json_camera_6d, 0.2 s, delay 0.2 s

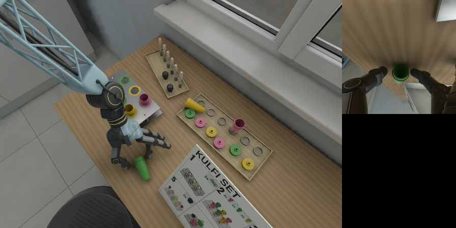R -129 172 653, 23 82 53, 87 -41 26, 54, tips 0 -39 176, 30 124 157, 0 38 178, -30 124 157. Base. Camera 689, -2 -44 -90
{"arm": {"position": [-0.129, 0.172, 0.653], "rotation": [-0.434, -0.400, 0.807, 0.872, -0.412, 0.265], "gripper": 0.054, "thumb": [0.000, -0.039, 0.176], "index": [0.030, 0.124, 0.157], "middle": [0.000, 0.038, 0.178], "ring": [-0.030, 0.124, 0.157]}, "base": [0.000, 0.000, 0.000]}

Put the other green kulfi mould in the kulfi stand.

{"arm": {"position": [-0.126, 0.170, 0.654], "rotation": [-0.432, -0.389, 0.814, 0.868, -0.423, 0.259], "gripper": 0.046, "thumb": [0.000, -0.034, 0.176], "index": [0.030, 0.124, 0.157], "middle": [0.000, 0.033, 0.178], "ring": [-0.030, 0.124, 0.157]}, "base": [0.000, 0.000, 0.000]}
